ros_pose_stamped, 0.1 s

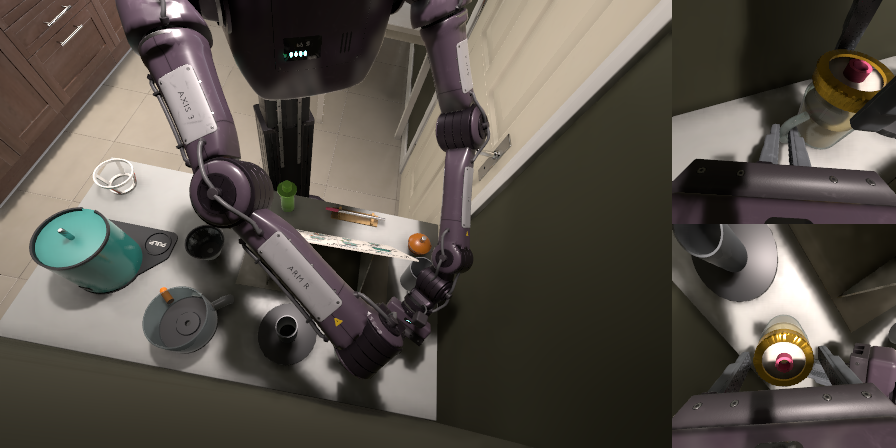R 579 -50 883, -1 0 -100, -48 88 0, 90. L 612 17 814, 40 -68 -61, -86 -51 1, 11. Base. Camera 610 -202 1606, -40 27 -88, 37 92 11
right_pose: {position: {x: 0.5794, y: -0.0500, z: 0.8834}, orientation: {x: 0.248, y: -0.969, z: -0.001, w: 0.003}}
right_gripper: {position: 0.0899}
left_pose: {position: {x: 0.6124, y: 0.0171, z: 0.8142}, orientation: {x: 0.780, y: -0.443, z: 0.382, w: 0.222}}
left_gripper: {position: 0.0111}
base: {forward: 0.0000, left: 0.0000, turn_left: 0.000}

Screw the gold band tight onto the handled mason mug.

right_pose: {position: {x: 0.5792, y: -0.0496, z: 0.8841}, orientation: {x: 0.343, y: -0.939, z: -0.002, w: 0.003}}
left_pose: {position: {x: 0.6126, y: 0.0170, z: 0.8138}, orientation: {x: 0.779, y: -0.445, z: 0.383, w: 0.218}}
left_gripper: {position: 0.0001}
base: {forward: 0.0001, left: -0.0001, turn_left: 0.000}
